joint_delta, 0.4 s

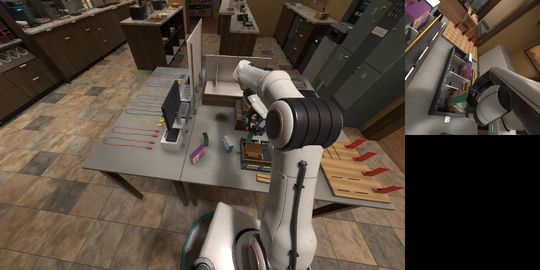R joints -25 32 77 -70 129 70, 558 140 171, -28 4 -96, -11 -99 -1, 22, tips 22 45 176, 34 89 178, 9 89 178, -14 61 79, -31 59 73. Torso joints 447. Base. Camera 12 189 712, 58 26 -77, 41 -91 0

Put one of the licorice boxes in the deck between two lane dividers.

R626506479513669582485t502519494i499491497m500490496r500500500l501500500 B500500500
